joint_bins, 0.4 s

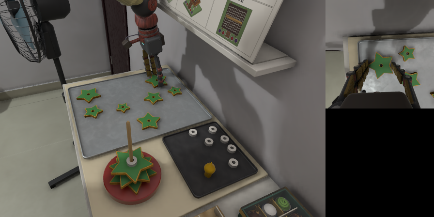R joints -19 51 14 57 -3 48 21, 807 256 38, 17 1 -99, 1 -100 -1, 75. Torso joints 233. Camera 518 -402 497, 34 68 -65, 91 -41 4

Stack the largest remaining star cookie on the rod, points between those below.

128 127 128 129 128 128 128 132 128
